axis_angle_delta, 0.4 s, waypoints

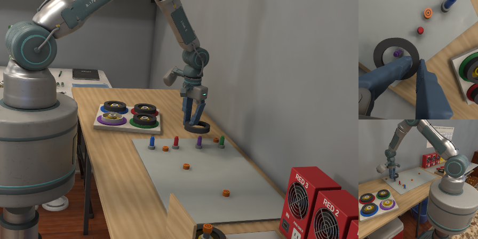R 592 167 89, 1 0 -100, -53 85 -1, 16. Base. Camera 40 -1373 676, 30 89 -33, 95 -28 11

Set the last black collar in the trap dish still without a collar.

position: -11.5 10.1 0.0; rotation: 0.08 0.13 -0.99 3.3; gripper: 0.0
base: 0.0 0.0 0.0
